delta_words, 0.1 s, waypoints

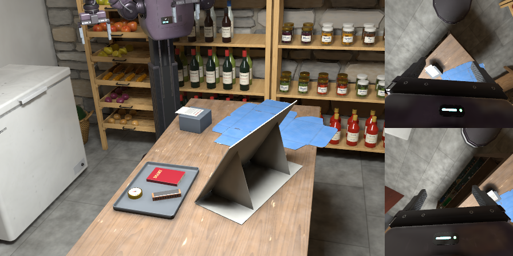R -463 445 1854, 0 100 0, 92 0 39, 110. L -54 416 2053, 0 100 0, 92 0 39, 110. Base. Camera 1694, -3 45 89, 100 6 0

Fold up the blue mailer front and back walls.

R left 3 down 2 near 3 L left 3 near 3 B504518485
